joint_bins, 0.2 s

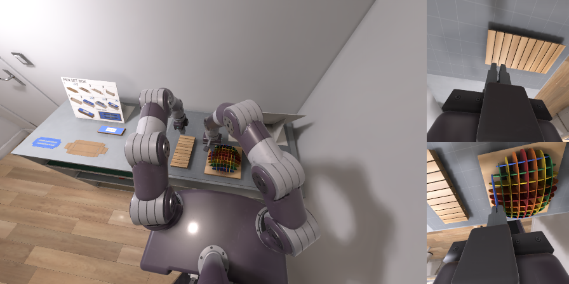R joints -36 46 17 82 0 35 35, 431 79 149, -1 -1 -100, 1 -100 1, 1. L joints 11 49 24 68 -1 39 -101, 535 287 135, 1 1 -100, -100 1 -1, 8. Torso joints 883. Base. Camera 13 14 866, 54 8 -84, 15 -99 0

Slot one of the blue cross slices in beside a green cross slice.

127 132 128 125 128 127 131 0 128 128 128 128 128 128 128 25 128 128 128 128
